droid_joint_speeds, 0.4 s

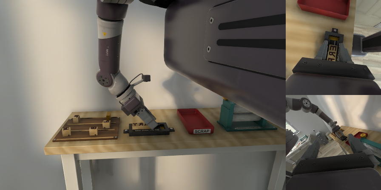R joints 56 23 84 76 -119 -85 -163, 289 -181 1045, 45 89 -7, 83 -45 -33, 94. L joints 15 71 34 53 50 52 28, 461 156 837, -7 -64 -76, -100 8 2, 38. Torso joints 843. Base. Camera -119 276 1119, 95 -14 -29, -15 -99 -1

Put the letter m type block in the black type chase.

[0.00, 0.00, 0.00, 0.00, 0.00, 0.00, 0.00, 0.00, 0.00, -0.06, 0.02, 0.04, 0.00, 0.00, 0.00, 0.60, 0.000, 0.000, 0.000, 0.000]
